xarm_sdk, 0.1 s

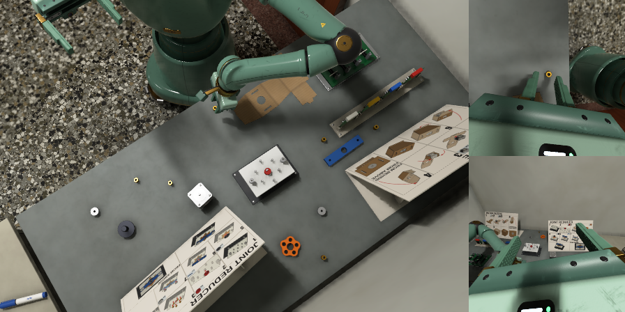R 440 -32 520, 60 78 -15, 79 -57 22, 110. L 385 193 61, 12 -25 -96, -89 -45 0, 32. Base. Camera 806 327 1241, -22 -4 -98, -18 98 0
right.set_servo_cartesian([439.8, -32.0, 519.6, 123.7, -74.8, 109.7])
right.set_gripper_position(850)
left.set_servo_cartesian([385.3, 193.4, 60.8, 180.0, -16.1, -63.2])
left.set_gripper_position(247)
base.move(0.0, 0.0, 0.0)

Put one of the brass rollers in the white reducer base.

right.set_servo_cartesian([439.7, -32.0, 519.6, 123.4, -74.8, 110.0])
left.set_servo_cartesian([382.2, 191.3, 48.7, 179.8, -16.1, -63.2])
base.move(-0.3, 0.1, 0.0)
